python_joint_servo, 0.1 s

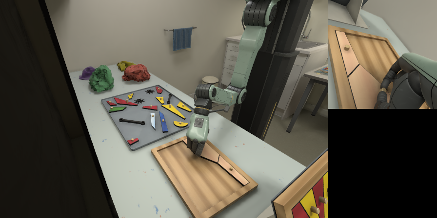R joints -12 3 115 15 -81 -21, 548 176 19, 3 3 -100, 81 59 4, 0, tips 22 42 128, 25 67 130, 8 53 76, -13 51 68. Torso joints 606. Base. Camera 940 547 566, -44 -73 -53, -85 52 -2
arm.servo_j([-0.217, 0.060, 2.000, 0.263, -1.420, -0.367])
arm.gripper.move(0.000)
arm.move_thumb(0.022, 0.042, 0.128)
arm.move_index(0.025, 0.067, 0.130)
arm.move_middle(0.008, 0.053, 0.076)
arm.move_ring(-0.013, 0.051, 0.068)
torso.move(0.606)
base.move(0.000, 0.000, 0.000)

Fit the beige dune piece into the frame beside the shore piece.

arm.servo_j([-0.218, 0.061, 2.001, 0.262, -1.425, -0.366])
arm.move_thumb(0.023, 0.043, 0.127)
arm.move_index(0.025, 0.065, 0.129)
arm.move_middle(0.008, 0.054, 0.076)
arm.move_ring(-0.013, 0.052, 0.067)
